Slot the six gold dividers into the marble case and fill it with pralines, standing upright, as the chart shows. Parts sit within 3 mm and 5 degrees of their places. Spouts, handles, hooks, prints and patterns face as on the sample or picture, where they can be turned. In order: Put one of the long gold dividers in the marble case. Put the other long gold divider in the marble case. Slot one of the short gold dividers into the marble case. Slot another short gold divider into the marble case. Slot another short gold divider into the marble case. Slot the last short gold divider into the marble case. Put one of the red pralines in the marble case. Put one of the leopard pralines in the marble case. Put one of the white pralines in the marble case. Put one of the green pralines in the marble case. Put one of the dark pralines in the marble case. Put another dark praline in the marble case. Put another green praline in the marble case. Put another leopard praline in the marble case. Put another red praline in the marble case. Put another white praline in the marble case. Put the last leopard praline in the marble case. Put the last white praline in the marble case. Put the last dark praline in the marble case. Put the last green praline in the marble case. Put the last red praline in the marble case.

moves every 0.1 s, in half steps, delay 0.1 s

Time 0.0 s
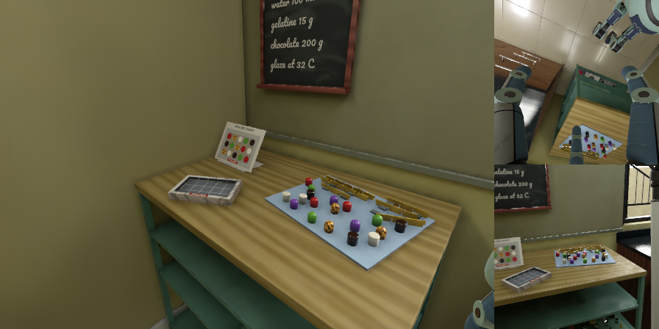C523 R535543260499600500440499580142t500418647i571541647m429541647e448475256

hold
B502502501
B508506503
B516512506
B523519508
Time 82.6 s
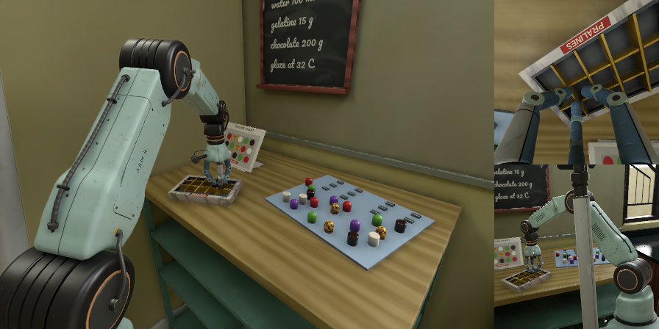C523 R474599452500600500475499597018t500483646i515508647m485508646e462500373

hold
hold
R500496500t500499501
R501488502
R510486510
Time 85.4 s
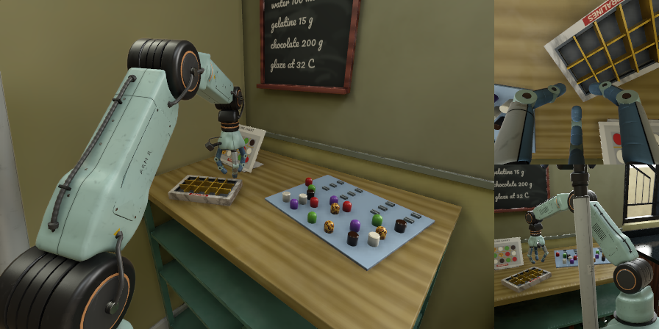C523 R490588452500600500477500597040t500473647i525515647m476514646e466500372

R597490461500504500500
R597496461
R596498459499504498500
R594500460499504498500
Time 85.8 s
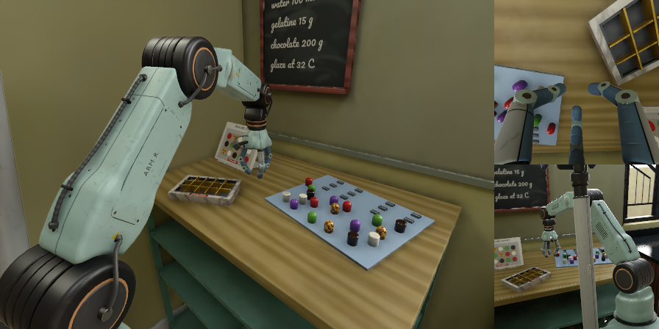C523 R511586444499600501479499598040t500473647i525514646m476514646e474499368

R596500459499504498500
R596500459500504500500
R596500459500504500500
R594502460499504498500
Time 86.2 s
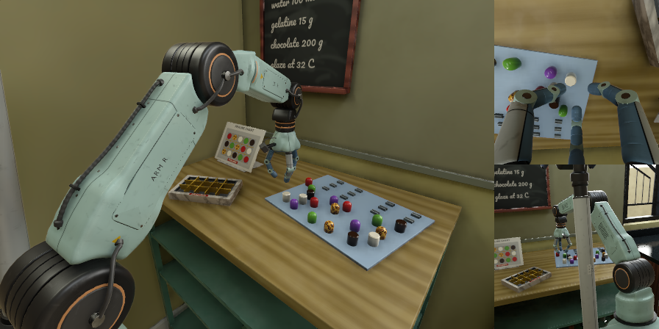C523 R532586435499600500482499598040t500473647i525514646m476514646e483502365

R596502462499504498500
R594502460499504498500
R594506460499504498500
R593510462500504500500
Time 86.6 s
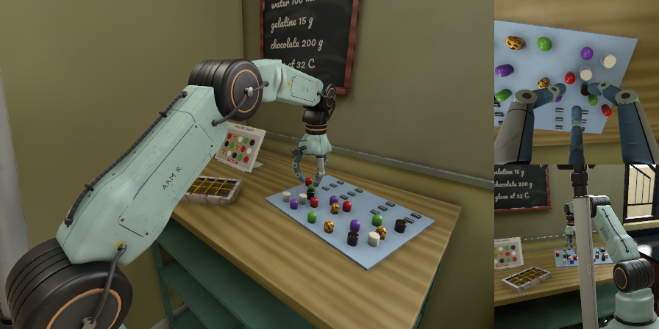C523 R553586427500600500485500599040t500473647i525514646m476514646e493509364

R593516462500504500500
R583528466502504499500
R569538473500504497500
R542538483
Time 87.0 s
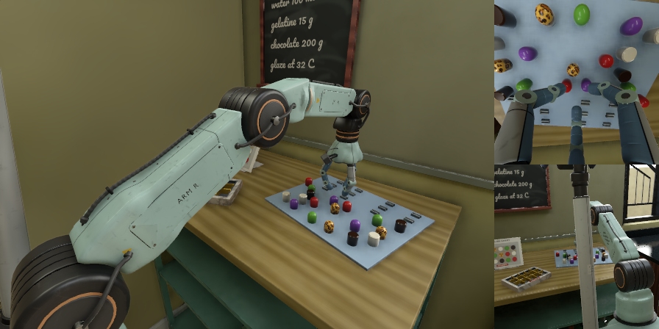C523 R572591419499600501488499599040t500473647i525514646m476514646e505521363

R519534492
R504522499
R501512502500500500500
hold
